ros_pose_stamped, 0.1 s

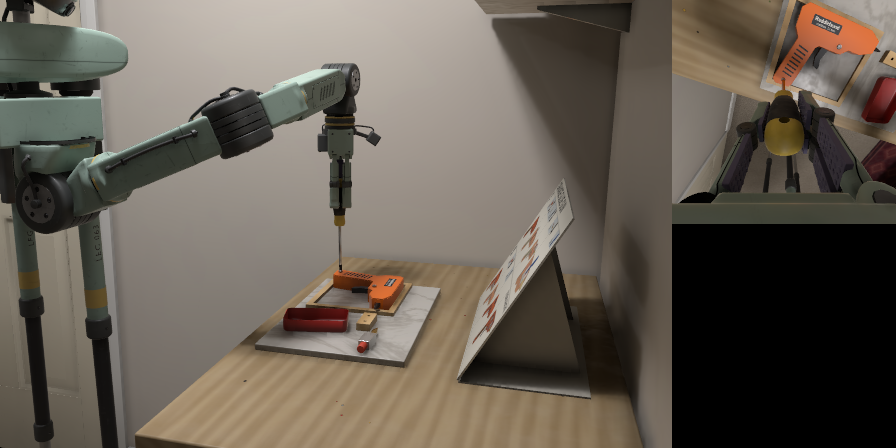R 497 479 208, 0 0 -100, 60 -80 0, 31. Camera 1294 -687 449, -56 80 -21, 82 57 0
pose: {position: {x: 0.4971, y: 0.4793, z: 0.2079}, orientation: {x: -0.948, y: -0.318, z: -0.001, w: 0.000}}
gripper: {position: 0.0305}

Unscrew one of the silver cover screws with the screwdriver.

pose: {position: {x: 0.4989, y: 0.4802, z: 0.2058}, orientation: {x: -0.829, y: -0.560, z: -0.001, w: 0.001}}
gripper: {position: 0.0007}
